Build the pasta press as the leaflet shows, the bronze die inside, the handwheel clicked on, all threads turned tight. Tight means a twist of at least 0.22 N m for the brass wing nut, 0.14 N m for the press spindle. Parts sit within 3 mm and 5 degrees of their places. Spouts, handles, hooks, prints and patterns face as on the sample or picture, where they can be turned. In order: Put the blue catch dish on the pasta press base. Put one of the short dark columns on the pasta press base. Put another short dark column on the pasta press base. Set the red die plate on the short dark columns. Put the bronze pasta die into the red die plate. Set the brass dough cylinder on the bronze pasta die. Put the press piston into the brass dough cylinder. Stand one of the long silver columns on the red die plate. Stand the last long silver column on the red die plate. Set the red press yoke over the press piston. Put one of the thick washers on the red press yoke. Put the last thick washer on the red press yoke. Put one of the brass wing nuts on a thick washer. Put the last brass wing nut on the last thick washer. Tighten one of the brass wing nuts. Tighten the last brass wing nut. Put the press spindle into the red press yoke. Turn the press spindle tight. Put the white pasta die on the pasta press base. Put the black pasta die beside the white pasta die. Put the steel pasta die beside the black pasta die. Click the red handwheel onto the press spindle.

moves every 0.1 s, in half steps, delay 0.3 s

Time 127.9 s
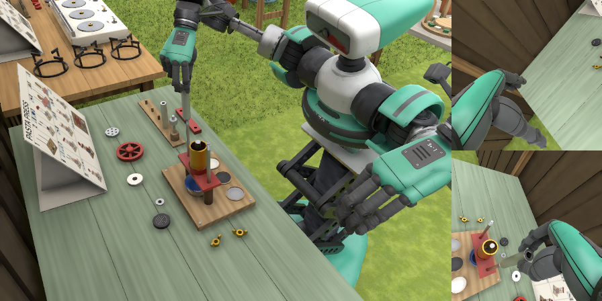C542 R478622446499600499476499403012t515532624i525558625m505560625r490543556l478542551e496613543 L562603335501600500597500525096t515512623i521394624m504394625r487393622l472396602e624626349

hold
R501520499
R500544500
R500572500
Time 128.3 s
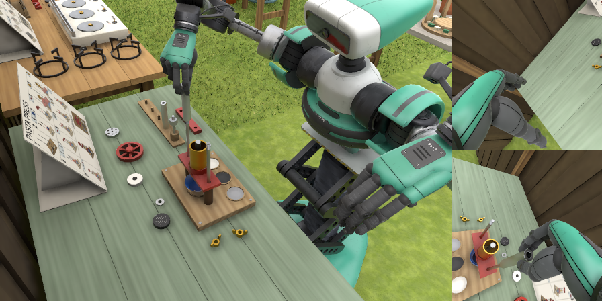C542 R478623446499600499476498403012t515532624i524559626m507561625r490543556l478542551e496613544 L562603335501600500597500525096t515512623i521394624m504394625r487393622l472396602e624626349

R500586503
R501594501e505528526
R501592501
R501584501
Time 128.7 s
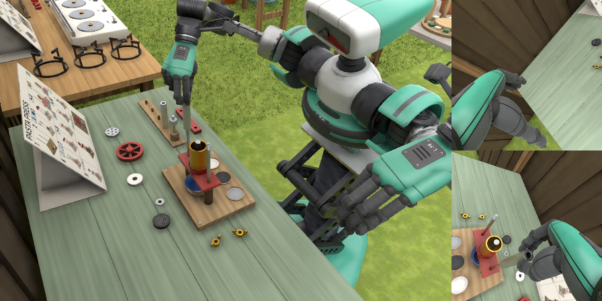C542 R478633446499600499476499403012t515532624i524559626m507561625r490543556l478542551e496617546 L562603335501600500597500525096t515512623i521394624m504394625r487393622l472396602e624626349

R501574501
R500552500
R500534500t501512497i499493498m500493497
R500516500500504500500t500504499i500498499m500498499
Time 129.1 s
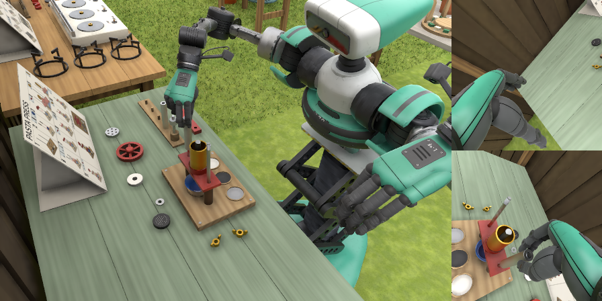C542 R478651446499600499476499403012t515532624i524559626m507561625r490543556l478542551e497623551 L562603335501600500597500525096t515512623i521394624m504394625r487393622l472396602e624626349

Rt500499500i500501500m500501500
R501502501500504500500t500499500i499502500m500502500
Rt500498500i499502500m500502500
R500500500t500498500i500502500m500502500
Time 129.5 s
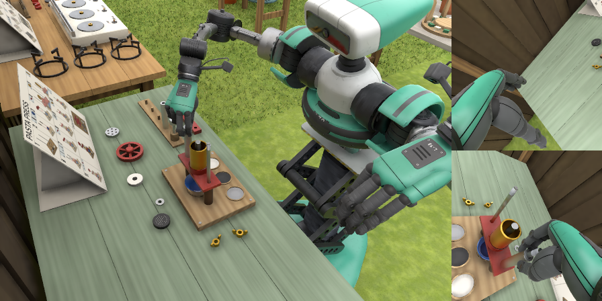C542 R478657446499600499475498403013t515531624i525559626m507561625r490543556l478542551e497625552 L562603335500600500597500525096t515512623i521394624m504394625r487393622l472396602e624626349

Rt500495500i500507500m500505500r500499501l500499501
Rt500494500i500509500m500507500r500499502
Rt501496500i500506500m500504500r500498506l500499504
Rr500499504l501497505
